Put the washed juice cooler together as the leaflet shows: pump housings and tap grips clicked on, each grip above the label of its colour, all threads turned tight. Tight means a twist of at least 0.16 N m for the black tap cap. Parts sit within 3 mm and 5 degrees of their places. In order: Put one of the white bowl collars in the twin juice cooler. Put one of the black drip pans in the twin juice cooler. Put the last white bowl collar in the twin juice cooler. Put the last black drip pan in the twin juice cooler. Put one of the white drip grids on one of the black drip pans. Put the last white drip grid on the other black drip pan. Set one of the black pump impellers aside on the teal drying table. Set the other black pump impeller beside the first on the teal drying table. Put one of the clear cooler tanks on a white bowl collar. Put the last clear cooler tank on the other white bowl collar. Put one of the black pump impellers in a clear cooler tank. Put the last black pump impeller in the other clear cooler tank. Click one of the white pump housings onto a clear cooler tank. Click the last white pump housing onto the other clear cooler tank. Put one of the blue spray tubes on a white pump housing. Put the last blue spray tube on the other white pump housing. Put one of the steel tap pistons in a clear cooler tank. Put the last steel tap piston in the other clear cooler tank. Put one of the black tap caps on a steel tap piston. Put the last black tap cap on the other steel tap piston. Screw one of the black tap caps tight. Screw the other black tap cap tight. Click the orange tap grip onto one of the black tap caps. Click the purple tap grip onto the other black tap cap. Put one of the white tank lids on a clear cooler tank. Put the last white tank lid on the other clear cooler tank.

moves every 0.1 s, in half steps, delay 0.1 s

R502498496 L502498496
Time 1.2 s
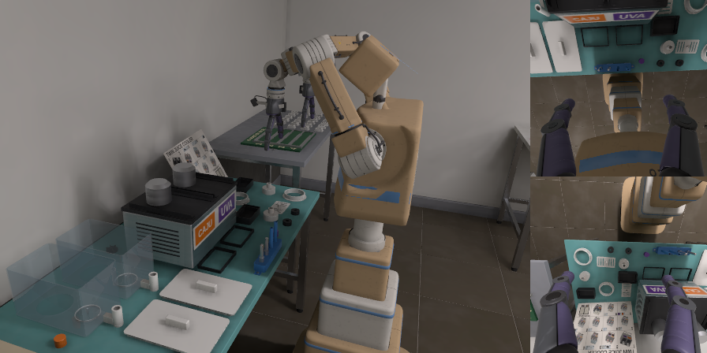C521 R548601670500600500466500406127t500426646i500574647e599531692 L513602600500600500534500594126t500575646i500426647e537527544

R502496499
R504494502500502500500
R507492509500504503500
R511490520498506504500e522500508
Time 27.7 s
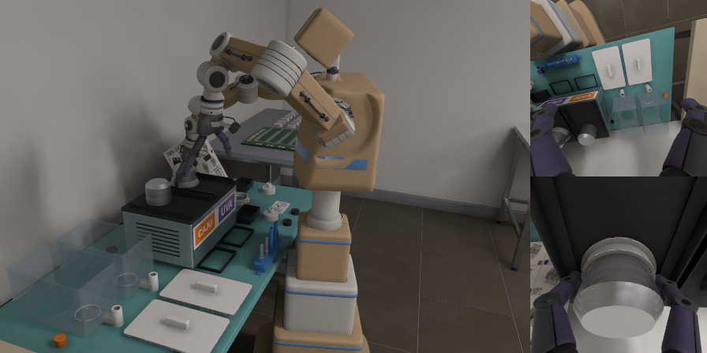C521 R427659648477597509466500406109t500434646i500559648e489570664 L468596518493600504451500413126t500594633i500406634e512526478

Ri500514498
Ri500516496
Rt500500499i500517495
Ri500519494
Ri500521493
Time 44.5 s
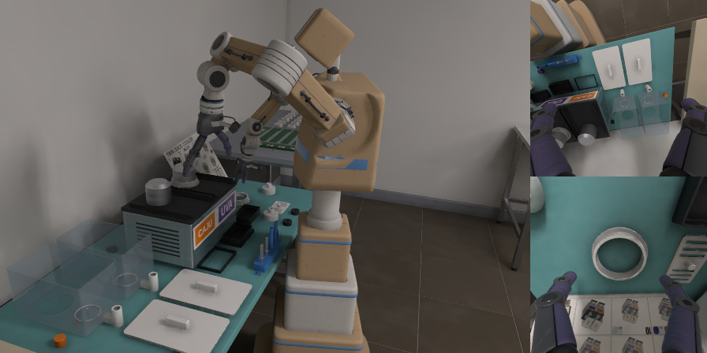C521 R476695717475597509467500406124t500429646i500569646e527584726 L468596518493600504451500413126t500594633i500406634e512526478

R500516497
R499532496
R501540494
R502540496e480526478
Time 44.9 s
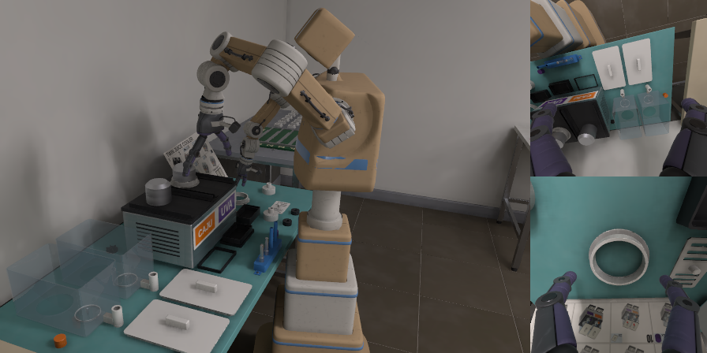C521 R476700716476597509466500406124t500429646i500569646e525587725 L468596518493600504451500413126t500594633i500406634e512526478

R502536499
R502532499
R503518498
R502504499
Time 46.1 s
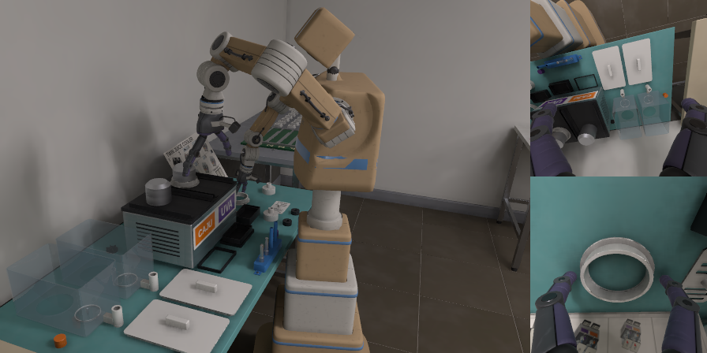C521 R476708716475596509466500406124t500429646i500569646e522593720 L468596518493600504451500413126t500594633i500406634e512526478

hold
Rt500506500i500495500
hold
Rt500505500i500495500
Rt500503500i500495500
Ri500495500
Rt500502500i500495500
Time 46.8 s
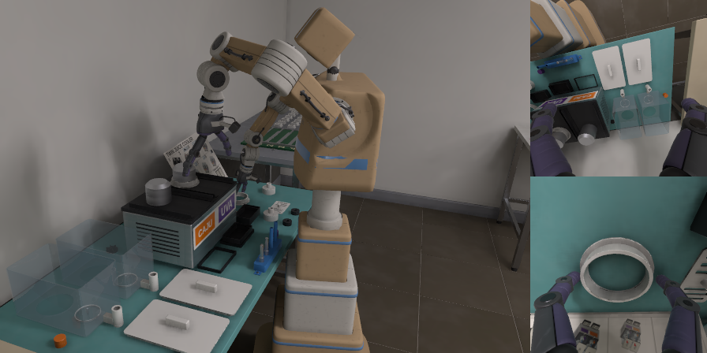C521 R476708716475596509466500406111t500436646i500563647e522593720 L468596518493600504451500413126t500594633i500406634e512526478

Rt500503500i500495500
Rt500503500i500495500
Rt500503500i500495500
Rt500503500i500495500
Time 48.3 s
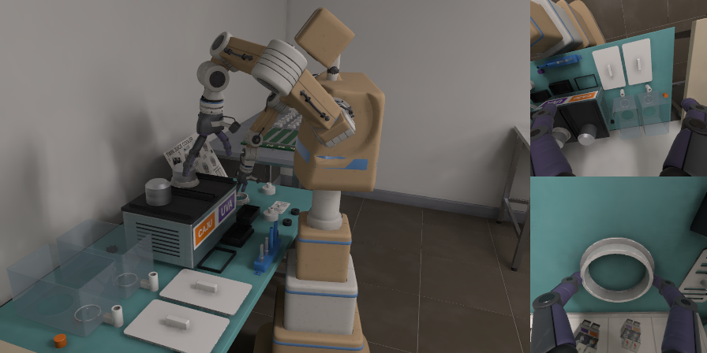C521 R476708716475596509466500406096t500441646i500554647e522593720 L468596518493600504451500413126t500594633i500406634e512526478

R488444489500494500500
R470432472500488500500
R456424458500484500500
R449418451500482500500
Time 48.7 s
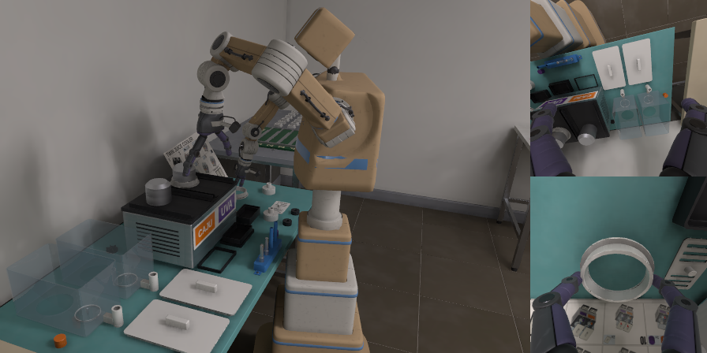C521 R473698713475596508471500404096t500441646i500554647e523587723 L468596518493600504451500413126t500594633i500406634e512526478

R445412450499482498500e466454486
R447412453499482498500e461454480
R448408454500482500500e461452477
R448406454500484500500
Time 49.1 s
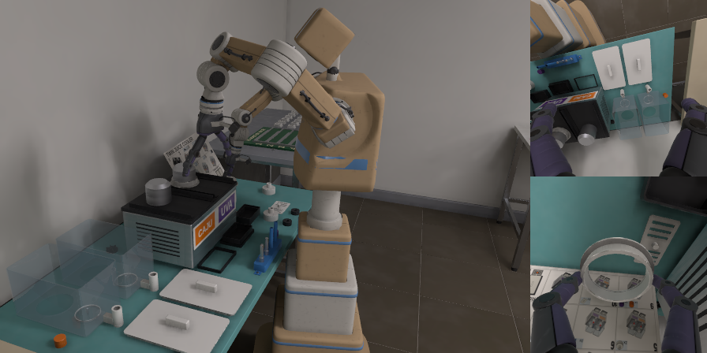C521 R461680703474597504484500401096t500441646i500554647e517577721 L468596518493600504451500413126t500594633i500406634e512526478

R451408455500484500500
R450410453500484500500
R447412450499484498500
R449414449500484497500
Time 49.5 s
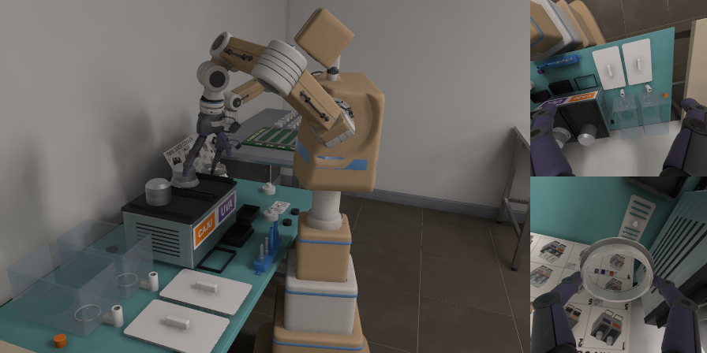C521 R450661693473596501496500400096t500441646i500554647e511567716 L468596518493600504451500413126t500594633i500406634e512526478

R446414445502484499500
R447420443500486500500
R443422435500484500500
R442430434500484500500
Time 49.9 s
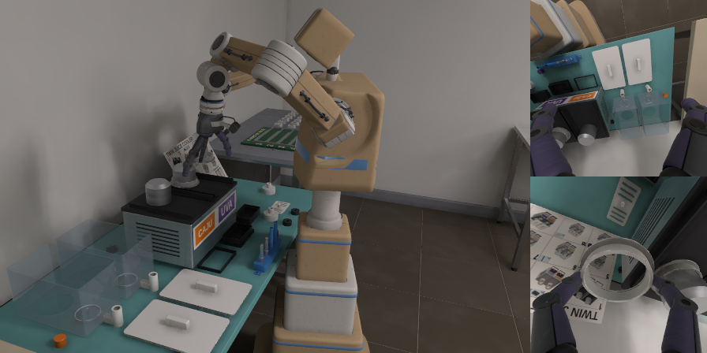C521 R438643682474597498508500400096t500441646i500554647e502559706 L468596518493600504451500413126t500594633i500406634e512526478

R441440429500486500500
R437448425501486502500 L503498500
R443464428501484502500
R453482441500484503500e473514383
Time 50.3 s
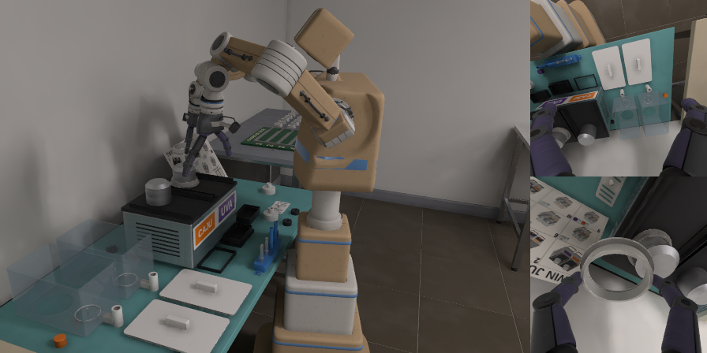C521 R425631666475597495519500402096t500441646i500554647e493553686 L468596518493600504451500413126t500594633i500406634e512526478

R470494462500490503500e485516417
R490496485e495510458
hold
hold
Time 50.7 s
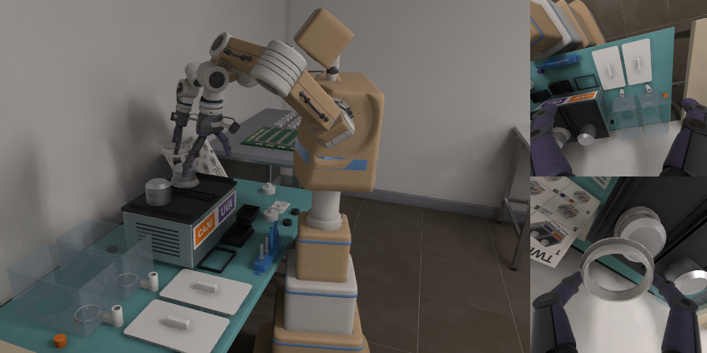C521 R417628657476597493527500404096t500441646i500554647e490555668 L468596518493600504451500413126t500594633i500406634e512526478

hold
hold
R507498502
R508500504
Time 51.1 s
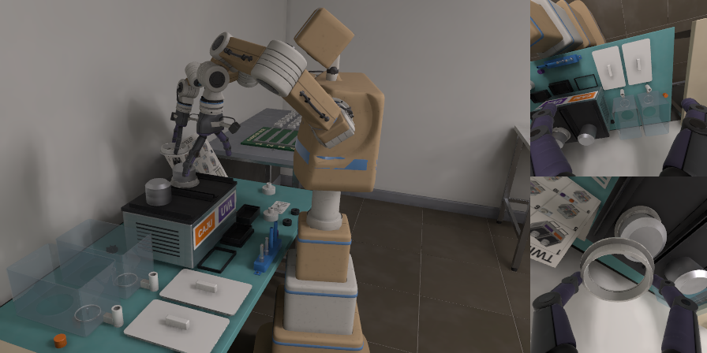C521 R417628657475597493527500404096t500441646i500554647e490555668 L468596518493600504451500413126t500594633i500406634e512526478

R509498505
hold
hold
hold
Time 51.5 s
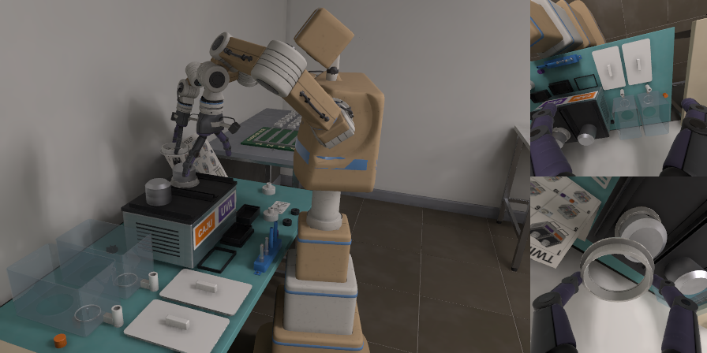C521 R417628657475597493527500404096t500441646i500554647e490554670 L468596518493600504451500413126t500594633i500406634e512526478

B500502500
B501510500
R507498499 B501523500
B501537500
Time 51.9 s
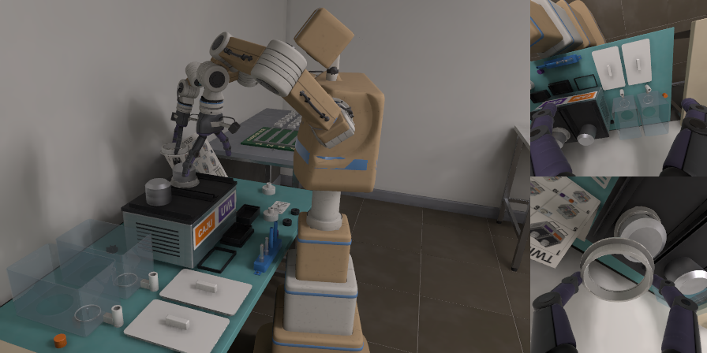C521 R417629657475597493527500404096t500441646i500554647e490554668 L468596517493600504451500413126t500594633i500406634e512526476

B501547500
B502554500
B502561500
B502561500
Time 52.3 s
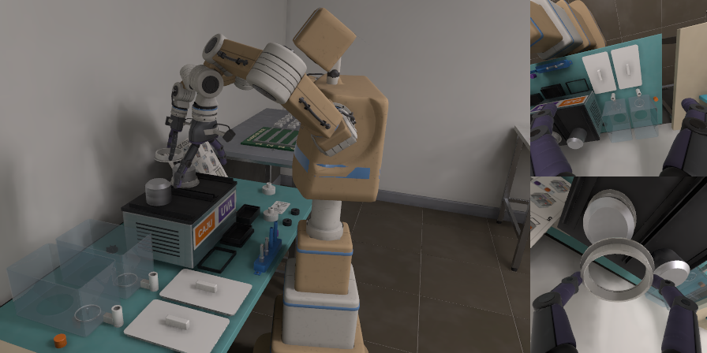C521 R415628636475597493527500404096t500441646i500554647e488554649 L466596497493600504451500413126t500594633i500406634e510526457

B501558500
B501552500
B501543500
B501532500
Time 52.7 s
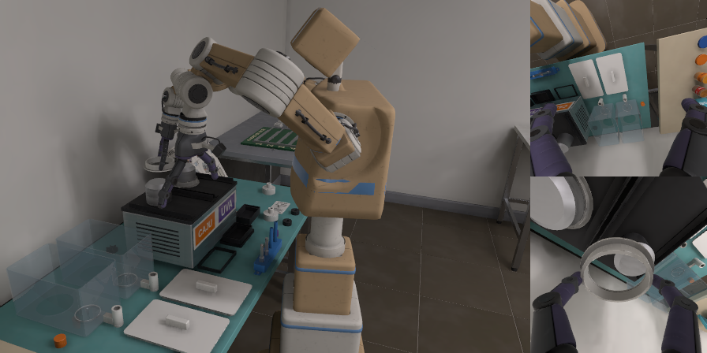C521 R412628611475597493527500404096t500441646i500554647e485554625 L463596472493600505451501413126t500594633i500406634e507526433

B501519500
hold
hold
hold
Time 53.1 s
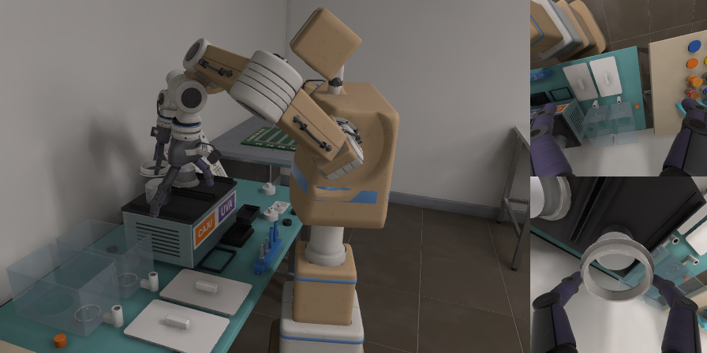C521 R411629603475597493527500404096t500441646i500554647e484555616 L462596463493600505451500413126t500594633i500406634e506526424

hold
hold
hold
hold
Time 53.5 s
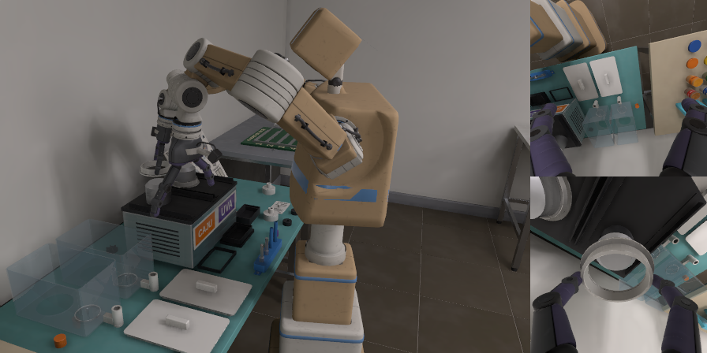C521 R411629603475597493527500404096t500441646i500554647e484554615 L462596463493600504451500413126t500594633i500406634e506526424

hold
R508514507
R509528508
R507534509
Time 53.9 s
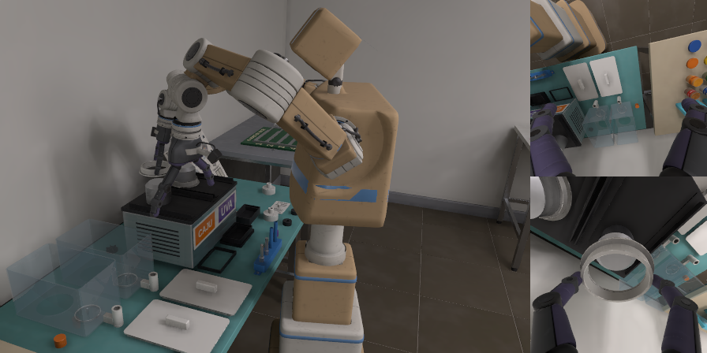C521 R411630603475597493527500404096t500441646i500554647e484555616 L462596464493600504451500413126t500594633i500406634e506526424

R508530507
R507518505
hold
hold
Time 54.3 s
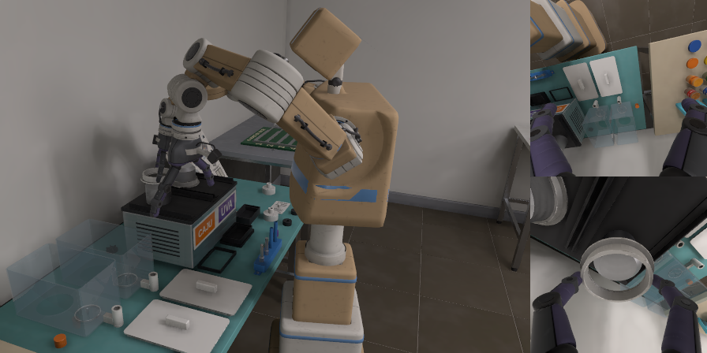C521 R412636604475597493527500404096t500441646i500554647e484558618 L462596464493600504451500413126t500594633i500406634e506526424

hold
R506506501501500502500
R506516501
R506522501
R506524501
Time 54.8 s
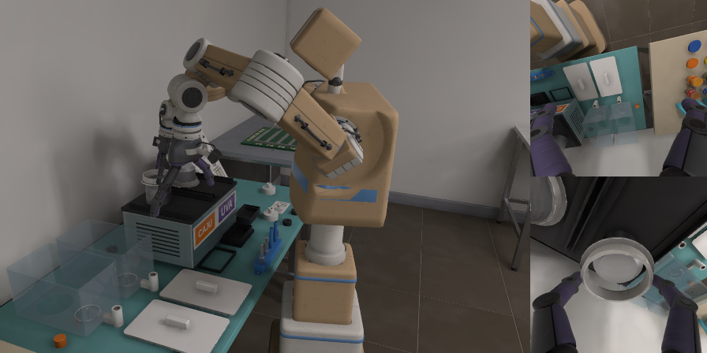C521 R412638604475596494527501404096t500441646i500554647e484560619 L462596463493600504451500413126t500594633i500406634e506526424

R506530501
R506536501
R506540501
R507544502
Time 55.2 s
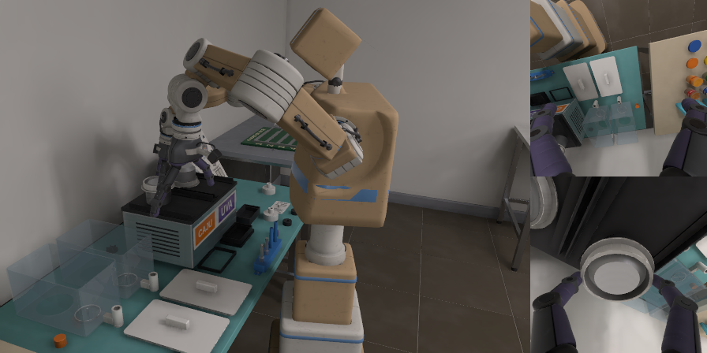C521 R412645604475596493527501404096t500441646i500554647e483564618 L462596464493600504451500413126t500594633i500406634e506526424

R505544503
R504540502
R506530501
R506520501
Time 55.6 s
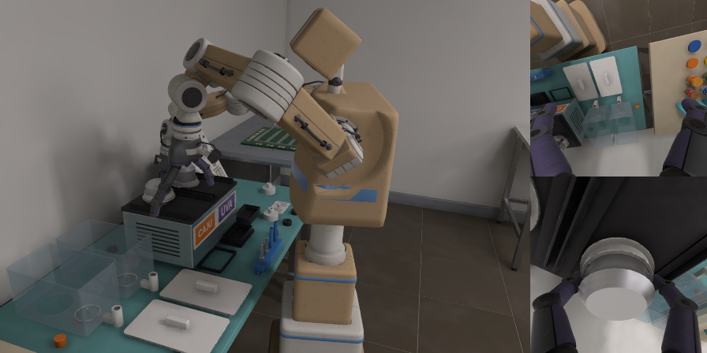C521 R412655604475597493527500404096t500441646i500554647e483571616 L462596464493600504451500413126t500594633i500406634e506526424

R505510503
R507502502
hold
hold
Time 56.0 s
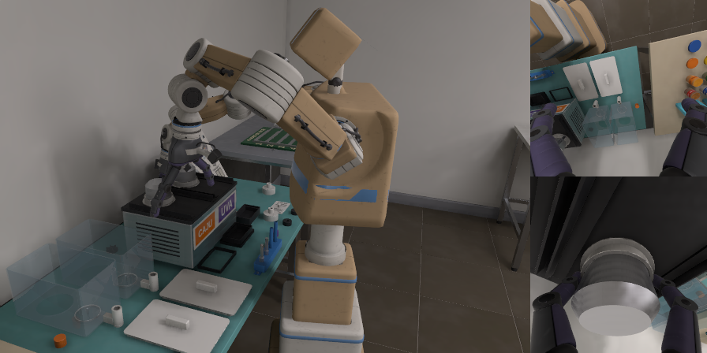C521 R412658604474596493527501404096t500441646i500554647e483573615 L462596463493600504451500413126t500594633i500406634e506526424

Rt500506501i500492501
Rt500499500i500499500
Rt500498500i500502500
Rt500496500i500504500
Rt500491500i500512500
Rt500490500i500515500
Ri500511500
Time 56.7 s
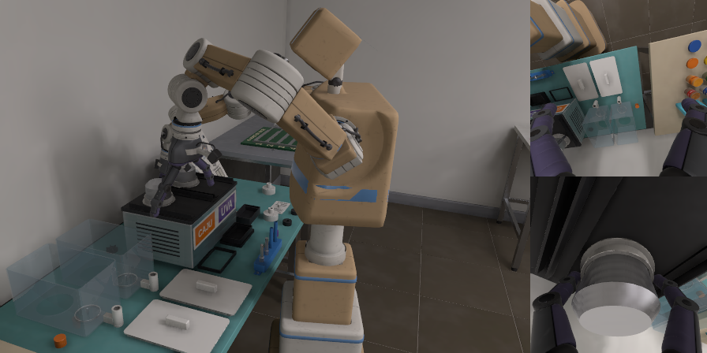C521 R412658604474596494527501404112t500434646i500562647e483573615 L462596463493600504451500413126t500594633i500406634e506526424

Rt500498500
hold
hold
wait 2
R510468503500502500500t500494499i500506499
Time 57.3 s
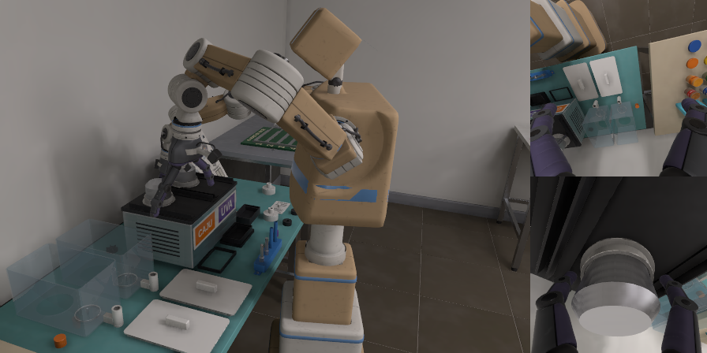C521 R412658604474596494527501404125t500429646i500570647e483573615 L462596463493600504451500413126t500594633i500406634e506526424

R519442505500504500500t500491497i500509497
R550442511500508497500
R581450518500510497500
R597460522499512498500
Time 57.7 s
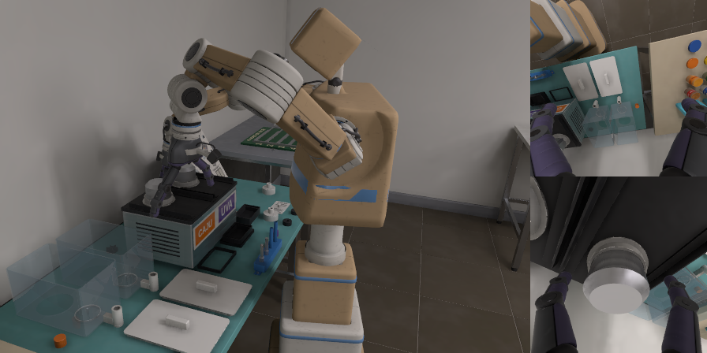C521 R416650605475597495523501403127t500422644i500577645e484565625 L462596463493600505451500413126t500594633i500406634e506526424

R606468523499512498500
R610478522499512496500 L503498500
R613484523499512496500
R611494524499514496500e540490557
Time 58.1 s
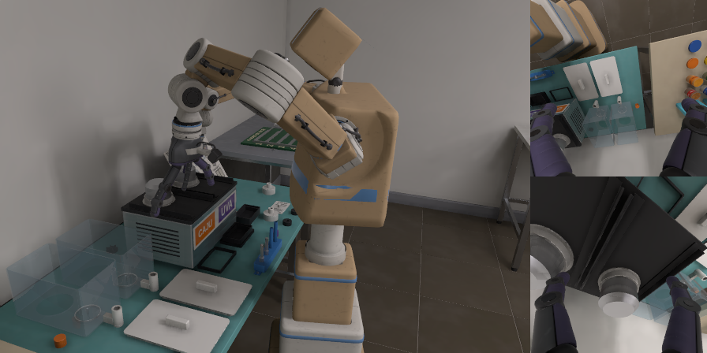C521 R437643610474597497515501401127t500420643i500579644e493560646 L462596464493600504451500413126t500594633i500406634e506526424

R611502527499514496500e541500552
R610514532499514496500e543516550
R607524538499516496500
R600534546499516496500
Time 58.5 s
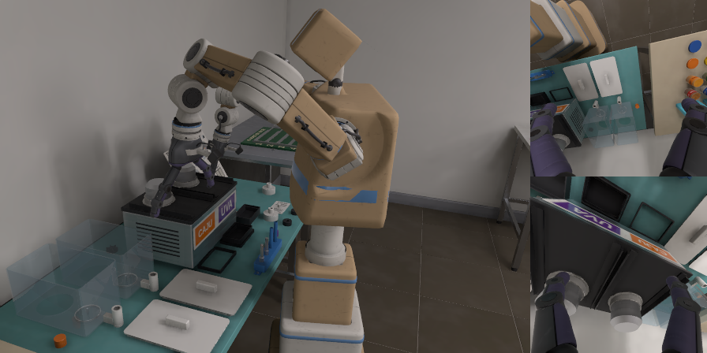C521 R460643615475597499505500400127t500420643i500579644e503560660 L462596463493600504451500413126t500594633i500406634e506527424

R590544549501516494500
R578554556501516494500
R568562563500516497500
R556566570499516498500
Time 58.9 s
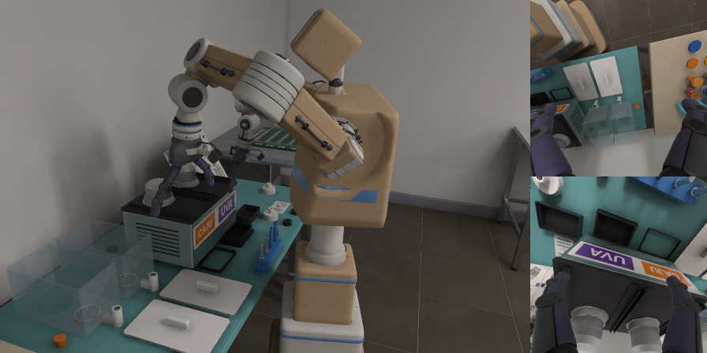C521 R479653626477597502493500400127t500420643i500579644e514567670 L462596464493600504451500413126t500594633i500406634e506527424

R546566574499514498500
R532568579500514497500
R524568581502514499500
R515566583500512500500e546510512
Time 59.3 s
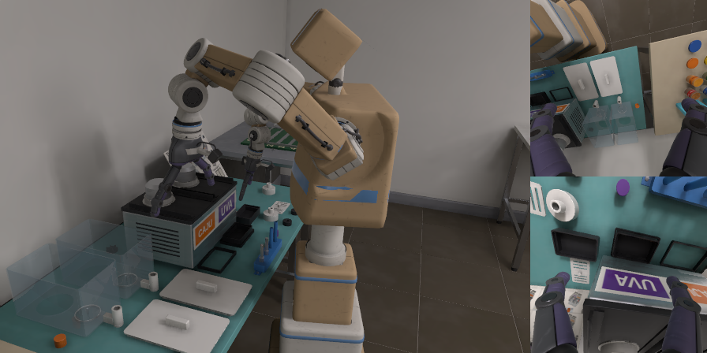C521 R488668642479598504481500402127t500420643i500579644e531575678 L462596464493600504451500413126t500594633i500406634e506527424

R510566587500512500500
R503562587498510501500
R500562584498510501500
R496554572501510502500
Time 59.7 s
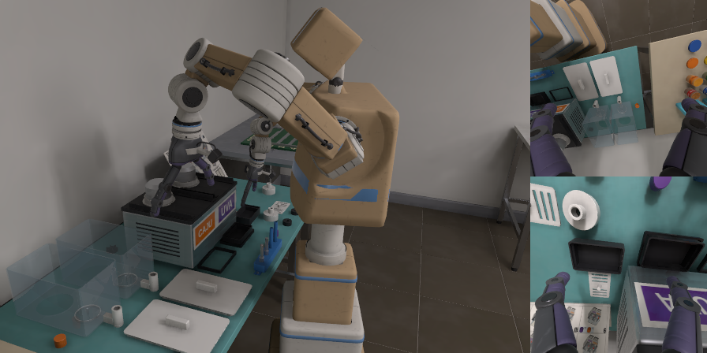C521 R490683661481598506473500404127t500420643i500579644e538577680 L462596464493600504451500413126t500594633i500406634e506526424

R494546553501510502500
R495526529
R499506508
hold
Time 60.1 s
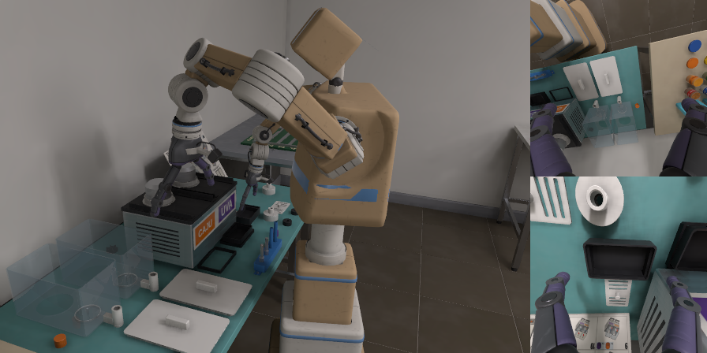C521 R489693673481598507467500406127t500420643i500579644e537581679 L462596464493600504451500413126t500594633i500406634e506526424

hold
hold
hold
hold
R498496494
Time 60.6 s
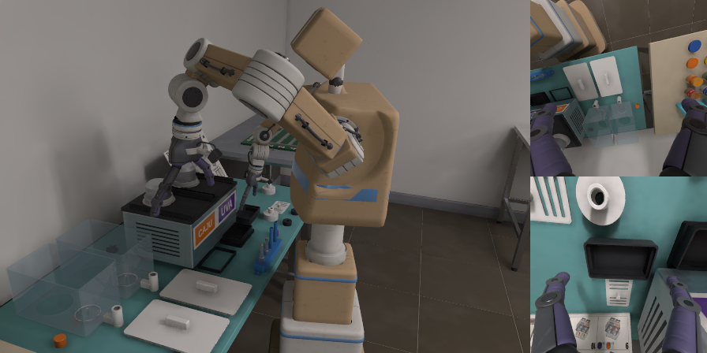C521 R489693673481598507467500406127t500420643i500579644e537581679 L462596464493600504451500413126t500594633i500406634e506526424

R497496492
R499496496500502500500
hold
hold
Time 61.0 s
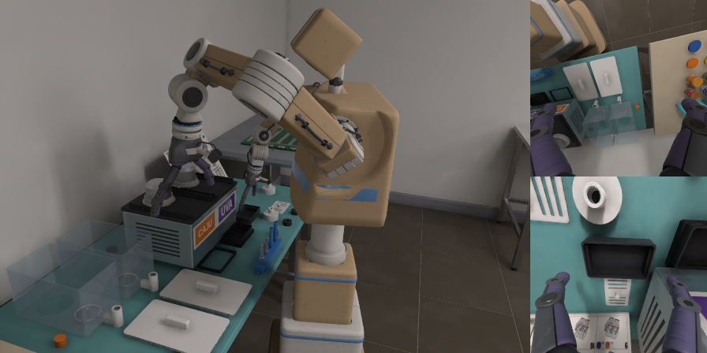C521 R489693672481598507466500406127t500420643i500579644e536581679 L462596464493600504451500413126t500594633i500406634e506526424

R502516499
R502536499
R502544499500498500500
R502542499
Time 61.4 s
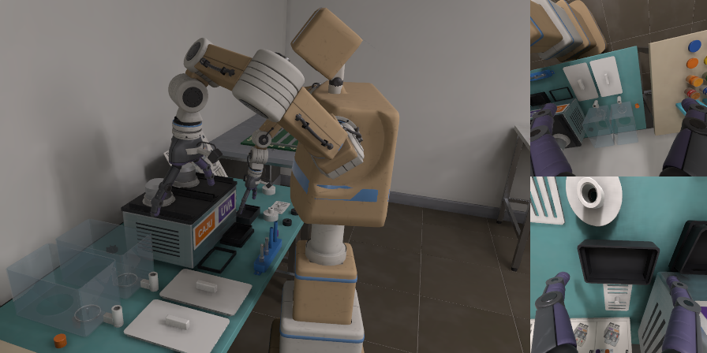C521 R489698673481598507466500406127t500420643i500579644e534584678 L462596464493600504451500413126t500594633i500406634e506526424

R502538499
R502532499
R502516499
hold
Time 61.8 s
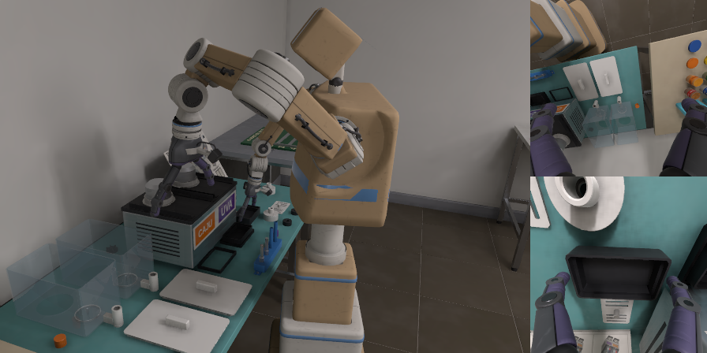C521 R489707673481598507467500406127t500420643i500579644e531589675 L462596464493600504451500413126t500594633i500406634e506526424

R502498499
hold
Rt500507503i500494503
hold
hold
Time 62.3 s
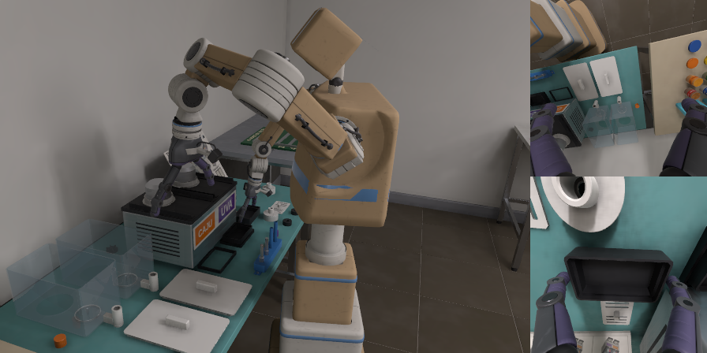C521 R489707673481598507467500406127t500424645i500577645e530590675 L462596464493600504451500413126t500594633i500406634e506526424

Ri500496501
Rt500497499i500494500
Rt500499500i500496502
Rt500504502i500493503
Rt500510504i500489504
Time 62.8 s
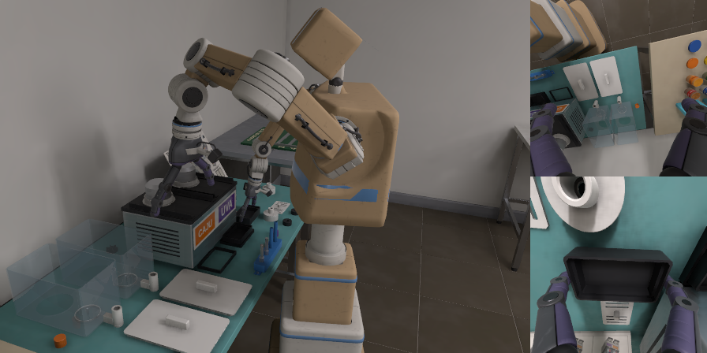C521 R489707673481598507467500406127t500424645i500571647e530590675 L462596464493600504451500413126t500594633i500406634e506526424

hold
Rt500511504i500487503
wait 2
R502476499t500509503
R503454498
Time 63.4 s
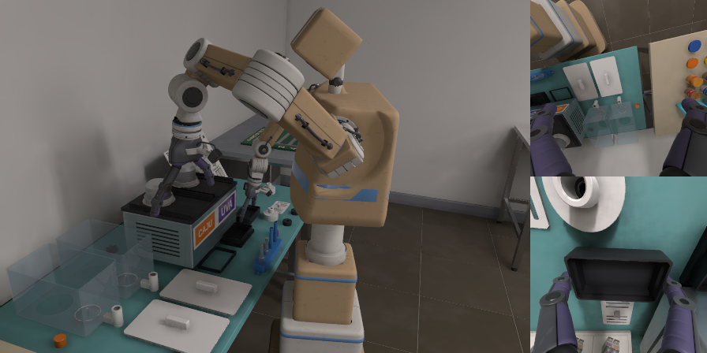C521 R489707673481598507467500406127t500426646i500570647e530590675 L462596464493600504451500413126t500594633i500406634e506526424

R514438502
R527432499
R544436475
R556446448
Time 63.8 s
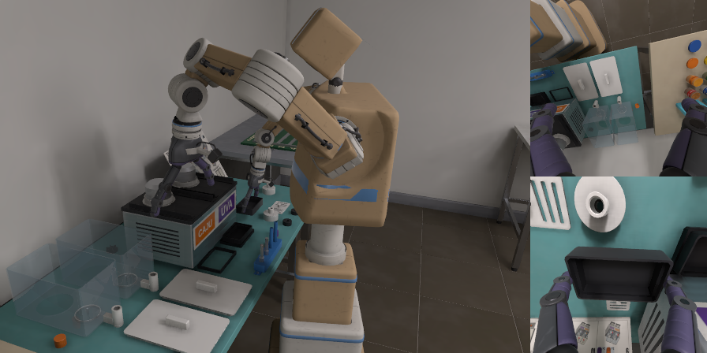C521 R493694672481598507467500406127t500427646i500571647e538582679 L462596464493600504451500413126t500594633i500406634e506526424

R547462421
R531474404e486498498
R513484395e451508490
R502490393
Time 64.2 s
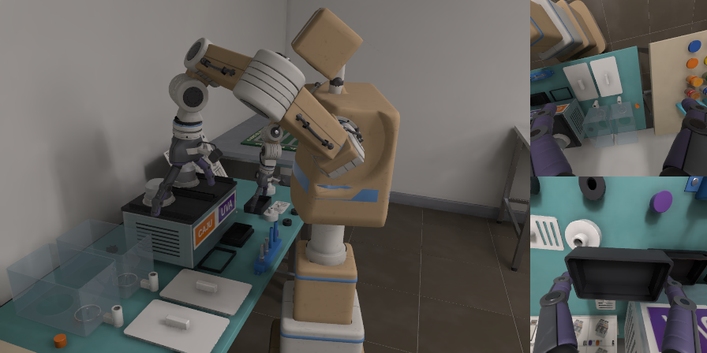C521 R501687655480598507467500406127t500427646i500571647e543579681 L462596464493600504451500413126t500594633i500406634e506526424

R495494391
R488498392
R481500395
R475502397
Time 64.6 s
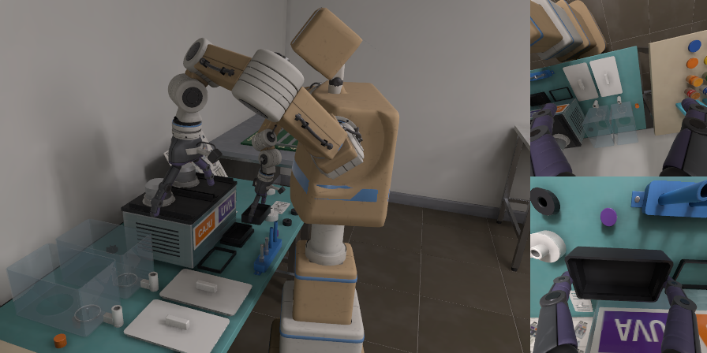C521 R499686632481598507467500406127t500427646i500571647e525585674 L462596464493600504451500413126t500594633i500406634e506526424

R467504398e394530408
R460508399e405526399
R455510405e424522402
R451512406e438520403
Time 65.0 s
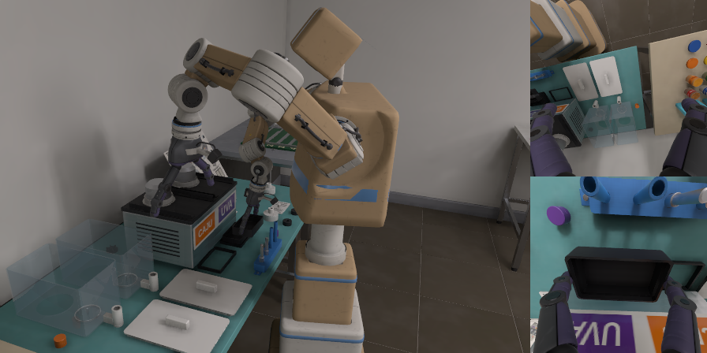C521 R491688610481598507467500406127t500427646i500571647e504592656 L462596464493600504451500413126t500594633i500406634e506526424

R443516412e453518409
R438520422e465516418
R432524431e475514423
R430528441
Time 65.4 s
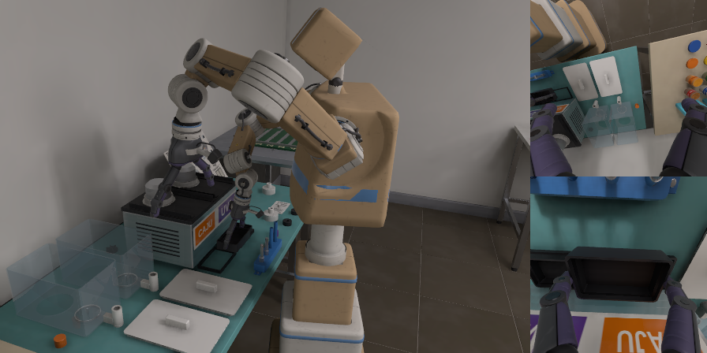C521 R478693592481598507467501406127t500427646i500571647e493596635 L462596463493600504451500413126t500594633i500406634e506526424

R438532460
R454530478
R477518493
hold
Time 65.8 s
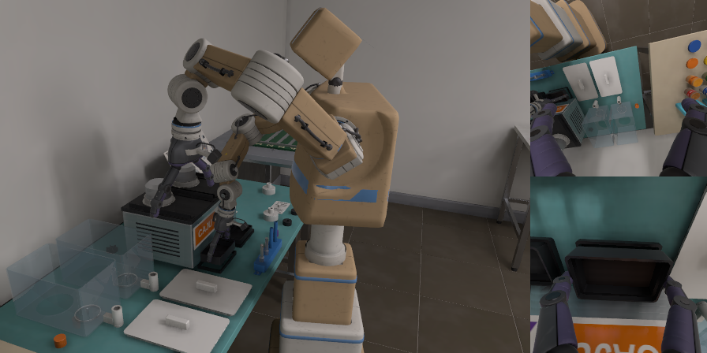C521 R466700584482598507467501406127t500427646i500571647e491600623 L462596463493600504451500413126t500594633i500406634e506526424

hold
hold
hold
hold
R502498503
